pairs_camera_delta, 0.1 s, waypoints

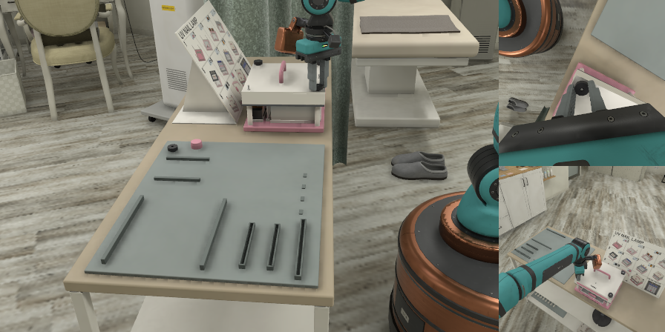R 179 -214 1346, 5 88 48, -84 29 -45, 24. Camera 610, -5 -87 -48

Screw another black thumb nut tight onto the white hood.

position x=+0 y=+0 z=+1 rotation rx=+1.5 ry=+27.9 rz=+15.4 grip=-24
